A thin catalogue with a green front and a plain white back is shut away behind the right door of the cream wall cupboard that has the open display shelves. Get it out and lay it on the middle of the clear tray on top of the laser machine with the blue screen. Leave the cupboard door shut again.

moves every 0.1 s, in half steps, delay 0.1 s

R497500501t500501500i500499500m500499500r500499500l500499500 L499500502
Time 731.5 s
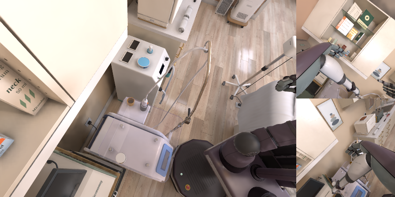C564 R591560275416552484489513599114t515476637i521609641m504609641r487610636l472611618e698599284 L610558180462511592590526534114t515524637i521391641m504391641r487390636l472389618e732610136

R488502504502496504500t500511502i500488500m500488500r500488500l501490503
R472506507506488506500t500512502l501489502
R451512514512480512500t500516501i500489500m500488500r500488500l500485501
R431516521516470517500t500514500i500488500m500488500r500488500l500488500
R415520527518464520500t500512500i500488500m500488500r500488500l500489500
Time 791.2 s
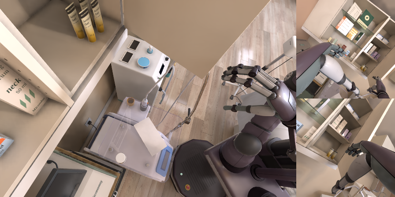C564 R571580297428554544454416529114t515476637i521609641m504610640r488610636l472607620e678613330 L610558180462511592590526534114t515524637i521391641m504391641r487390636l472389618e732610136

R578464614502476501500
R566476621500476500500
R525484619500480500500e492594559
R480490612500486500500e472568549
R447496590500492500500
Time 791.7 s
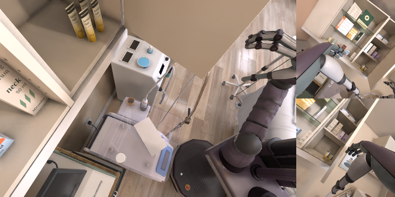C564 R583573319422553532451415520114t515476637i521609641m504610640r488610636l472607620e680634343 L611558180462511592590527534114t515524637i521391641m504391641r487390636l472389618e732610136

R438498563
R448500524
R456498492
R456498461
R447498441
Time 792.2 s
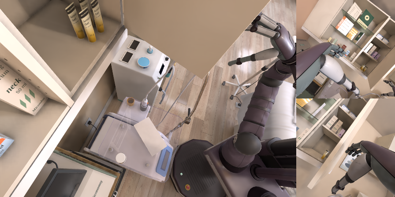C564 R573573328421553530450415519114t515476637i521609641m504610640r488610636l472607620e675633345 L610558181462511592590526534114t515524637i521391641m504391641r487390636l472389618e732610136

R429500425e467442482
R413500413e454430476
R398500406500498500500i502501500
R391500407
R385500415
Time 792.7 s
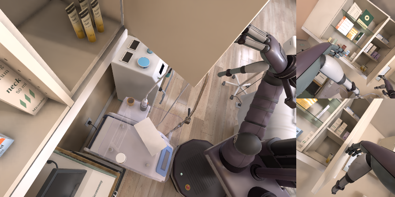C564 R557573312421553530450416519114t515475637i521609641m504610640r488610636l472607620e667619340 L610558180462511592590526534114t515524637i521391641m504391641r487390636l472389618e732610136

R381500422e432422451
R378500432502498501500e427428448
R374500438e424432444
R370500448e426434438
R366498458
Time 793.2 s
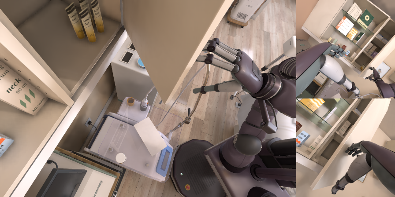C564 R533573298421554530450416519114t515475637i521610641m504610640r488610636l472607620e652604329 L610558180462511592590526534114t515524637i521391641m504391641r487390636l472389618e732610136

R364500465499498502500
R363500474
R366500485
R370498493501498503500
R385498500
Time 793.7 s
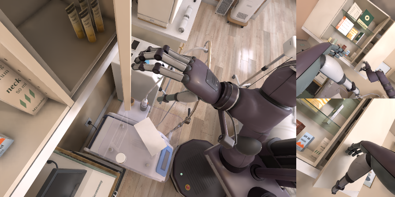C564 R506573292421554529449416519114t515475637i521610641m504610640r488610636l472607620e638593312 L610558180462511592590526534114t515524637i521391641m504391641r487390636l472389618e732610136

R401498505
R417498510
R429498512
R441498513499498502500
R449498513
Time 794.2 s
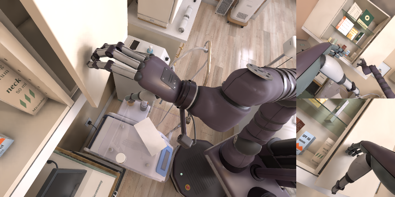C564 R486573292420553529450415518114t515475637i521610641m504610640r488610636l472607620e628588298 L610558180462511592590526534114t515524637i521391641m504391641r487390636l472389618e732610136

R457498513
R461498514
R465498511
R469496509
R471496508
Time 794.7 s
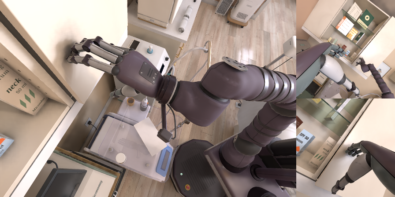C564 R477573295420553528450415518114t515475637i521610641m504610640r488610636l472607620e621588291 L610558180462511592590526534114t515524637i521391641m504391641r487390636l472389618e732610136

R476498509
R483498508
hold
hold
hold
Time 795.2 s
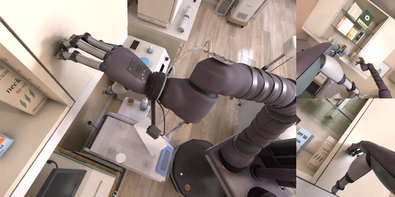C564 R473573296420553528450415518114t515475637i521610641m504610640r488610636l472607620e618588288 L610558180462511592590526534114t515524637i521391641m504391641r487390636l472389618e732610136

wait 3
R503498499
hold
hold
R525502494
R550508488499500497500
R584514479
R608518473499500494500
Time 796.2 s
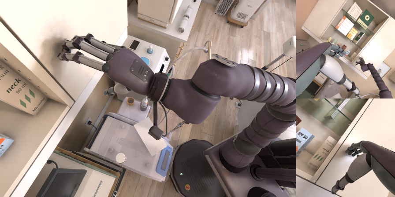C564 R477574295420553528450416518114t515475637i521610641m504610640r488610636l472607620e623588293 L610558180462511592590526534114t515524637i521391641m504391641r487390636l472389618e732610136

R622522470499500494500
R626520467498500492500e568532608
R611518472
R589514477
R555510487
